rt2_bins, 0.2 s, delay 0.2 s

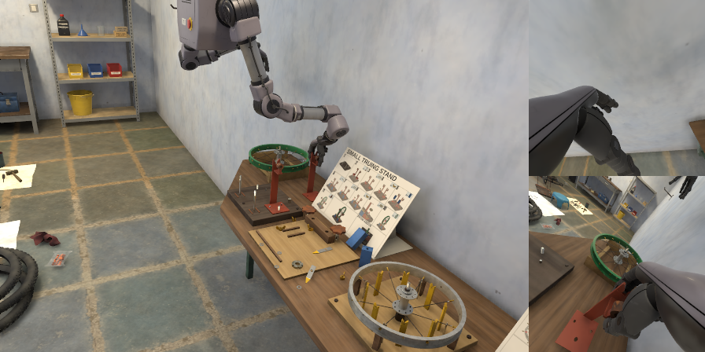R 431 -220 173, 0 0 -100, -1 100 0, 41, tips 15 19 125, 23 74 125, 5 75 126, -11 40 66, -27 38 59. L 440 420 451, 0 0 -100, -93 -38 0, 96, tips 15 12 123, 26 -105 124, 5 -106 125, -16 -106 122, -40 -102 103. Base. Camera -554 -1599 871, 42 80 -42, 90 -44 6

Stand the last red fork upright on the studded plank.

0 128 128 131 128 128 128 198 128 132 126 128 125 127 128 125 127 128 128 127 128 128 128 128 128 128 128 128 128 0 128 128 128 128 128 128 128 128 128 128 128 128 128 128 128 128 128 128
